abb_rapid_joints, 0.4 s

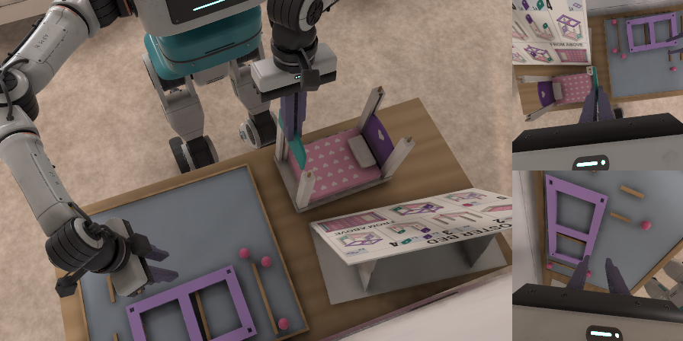R joints 108 41 -112 55 -57 81 94, 605 -307 128, 8 30 -95, -99 -10 -11, 38. L joints 123 11 -94 74 -70 93 -120, 508 13 289, 23 -5 -97, -6 -100 4, 5. Torso joints 299. Base. Camera 823 -191 963, -37 15 -92, 41 91 -1
T_ROB_R: MoveAbsJ [107.9,40.5,-112.2,55.5,-56.8,81.4,94.4], vmax, fine, tool0;
T_ROB_R: g_MoveTo 37.5;
T_ROB_L: MoveAbsJ [123.2,11.2,-93.9,73.5,-69.8,93.2,-120.2], vmax, fine, tool0;
T_ROB_L: g_MoveTo 4.9;
Set_torso [298.6];
Set_base [0.0,0.0,0.0];

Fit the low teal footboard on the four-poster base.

T_ROB_R: MoveAbsJ [99.8,24.3,-118.5,32.8,-63.6,84.2,96.9], vmax, fine, tool0;
T_ROB_L: MoveAbsJ [121.7,11.5,-94.9,72.8,-69.2,95.6,-122.0], vmax, fine, tool0;
T_ROB_L: g_MoveTo 0.0;
Set_base [-0.1,-0.1,0.0];
